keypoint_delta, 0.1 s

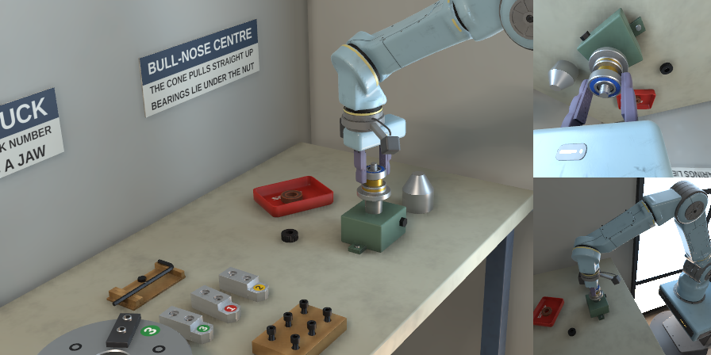R 137 555 1296, 1 100 1, -83 2 -56, 41. Camera 680, -2 39 92, 100 5 0

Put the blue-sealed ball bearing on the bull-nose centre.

R500510502492501492508499501
